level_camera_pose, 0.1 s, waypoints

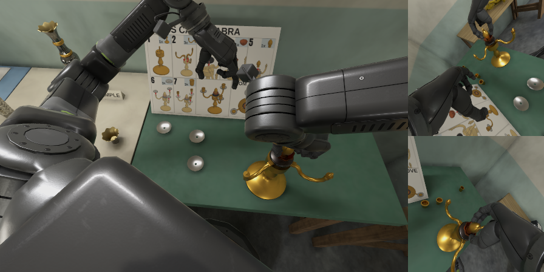R 176 398 210, 0 100 0, 94 0 34, 30, tips 13 24 124, 24 68 125, 7 69 125, -10 41 60, -22 40 55. L 29 388 414, 0 100 -1, -92 0 40, 56, tips 16 0 121, 17 -96 124, 5 -48 98, -10 -40 66, -21 -39 59. Base. Head 35 57. Camera 609, -2 85 52, 100 2 0
R544600302500600500594500534030t500500500i500500500m500500500r500500500l500500500 L507597354500600499408500540056t500500500i500500500m500500500r500500500l500500500 B500500500 E500500

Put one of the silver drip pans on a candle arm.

R544600303500600500594500534029t502500500r500499505l501499503 L507597354500600499408500540096t500512502i506492501m501447528r500500499l500499499 B500499500 E499499
